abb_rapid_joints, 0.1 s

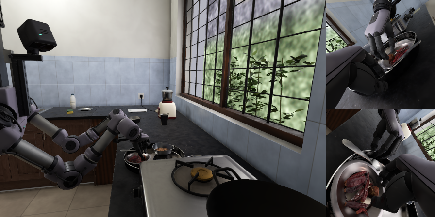R joints 34 -10 105 20 -100 -51, 601 -136 37, 31 -3 -95, 49 86 13, 30, tips 15 24 124, 22 69 125, 5 69 125, -11 40 66, -27 37 60. L joints 40 -14 85 46 -93 -52, 612 -18 30, 12 -42 -90, -24 87 -44, 4, tips 15 -38 125, 21 -57 126, 5 -57 125, -12 -58 122, -30 -58 109. Torso joints 304. Base. Camera 274 -980 454, 46 87 -19, 88 -47 1
T_ROB_R: MoveAbsJ [34.1,-9.7,105.0,20.4,-100.4,-51.2], vmax, fine, tool0;
T_ROB_R: g_MoveTo 29.7;
T_ROB_R: Set_thumb [14.7,24.3,124.1];
T_ROB_R: Set_index [22.4,69.0,125.2];
T_ROB_R: Set_middle [5.0,69.0,125.1];
T_ROB_R: Set_ring [-11.3,39.9,66.1];
T_ROB_R: Set_little [-27.0,37.4,59.5];
T_ROB_L: MoveAbsJ [39.9,-13.8,85.1,45.8,-92.8,-51.7], vmax, fine, tool0;
T_ROB_L: g_MoveTo 4.2;
T_ROB_L: Set_thumb [15.4,-37.6,124.7];
T_ROB_L: Set_index [21.3,-56.8,125.5];
T_ROB_L: Set_middle [5.0,-56.9,125.3];
T_ROB_L: Set_ring [-11.7,-58.2,122.3];
T_ROB_L: Set_little [-30.3,-57.6,109.4];
Set_torso [303.9];
Set_base [0.0,0.0,0.0];

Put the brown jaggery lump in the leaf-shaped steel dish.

T_ROB_R: MoveAbsJ [33.3,-9.7,104.8,20.3,-99.4,-51.7], vmax, fine, tool0;
T_ROB_R: g_MoveTo 29.9;
T_ROB_R: Set_thumb [14.7,24.0,124.1];
T_ROB_R: Set_index [22.2,68.8,125.6];
T_ROB_R: Set_middle [5.0,69.1,125.1];
T_ROB_R: Set_ring [-11.3,39.8,65.4];
T_ROB_R: Set_little [-26.9,37.4,58.9];
T_ROB_L: MoveAbsJ [39.8,-13.8,85.1,45.8,-92.8,-51.7], vmax, fine, tool0;
T_ROB_L: g_MoveTo 0.0;
T_ROB_L: Set_thumb [15.4,-42.6,124.7];
T_ROB_L: Set_index [20.8,-51.3,125.5];
T_ROB_L: Set_middle [5.0,-52.0,125.4];
T_ROB_L: Set_ring [-11.8,-57.6,121.1];
T_ROB_L: Set_little [-29.3,-52.6,109.4];
Set_base [0.2,0.2,0.0];
